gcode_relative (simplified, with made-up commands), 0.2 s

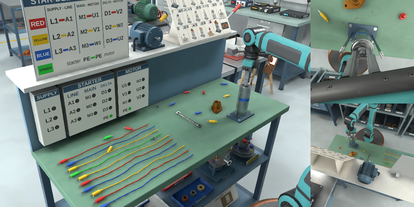R 498 -76 202, 0 0 -100, 41 -91 0, 20. Base. Camera -304 1097 811, 70 -53 -48, -60 -80 2

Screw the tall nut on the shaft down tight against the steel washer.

G91 G1 X-0.2 Y-0.5 Z0.1 A0.0 B0.1 C22.4 S26.9
